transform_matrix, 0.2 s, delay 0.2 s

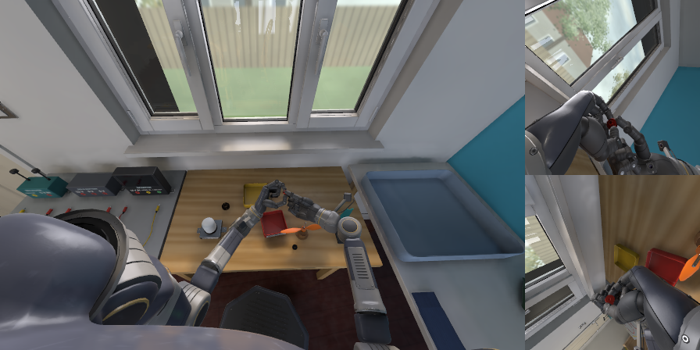R 482 29 229, 18 93 32, 46 21 -86, 4, tips 15 33 124, 16 61 125, 7 44 67, -9 40 59, -21 39 54. L 486 28 231, 30 -93 21, -79 -36 -50, 6, tips 18 -31 107, 18 -60 109, 6 -45 63, -10 -43 56, -22 -42 51. Base. Camera 106 20 786, 61 17 -78, 27 -96 0
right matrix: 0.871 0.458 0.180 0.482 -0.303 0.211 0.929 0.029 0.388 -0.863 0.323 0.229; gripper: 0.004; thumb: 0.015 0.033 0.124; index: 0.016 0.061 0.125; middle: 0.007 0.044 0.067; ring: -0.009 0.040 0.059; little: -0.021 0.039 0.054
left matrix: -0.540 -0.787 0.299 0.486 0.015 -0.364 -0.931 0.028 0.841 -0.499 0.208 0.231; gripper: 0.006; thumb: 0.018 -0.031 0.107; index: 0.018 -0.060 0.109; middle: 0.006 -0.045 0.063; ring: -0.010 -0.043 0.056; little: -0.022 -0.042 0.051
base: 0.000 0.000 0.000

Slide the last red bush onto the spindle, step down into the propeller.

right matrix: 0.870 0.458 0.180 0.482 -0.304 0.211 0.929 0.029 0.388 -0.863 0.323 0.229; gripper: 0.000; thumb: 0.017 0.048 0.119; index: 0.018 0.046 0.120; middle: 0.007 0.044 0.063; ring: -0.009 0.041 0.057; little: -0.021 0.041 0.051
left gripper: 0.008; thumb: 0.018 -0.029 0.107; index: 0.017 -0.062 0.109
